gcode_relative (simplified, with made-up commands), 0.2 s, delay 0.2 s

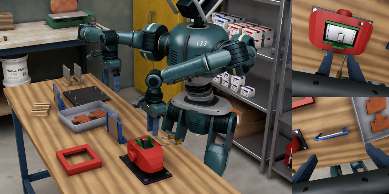R 351 -252 238, 0 1 -100, -52 -86 -1, 110. L 480 29 148, 3 -2 -100, -51 -86 0, 32. Base. Camera 1665 719 865, -79 -48 -39, -52 86 0

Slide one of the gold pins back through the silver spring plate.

T2 G91 G1 X-33.0 Y12.5 Z-5.3 A-1.1 B-1.8 C0.1 S31.9
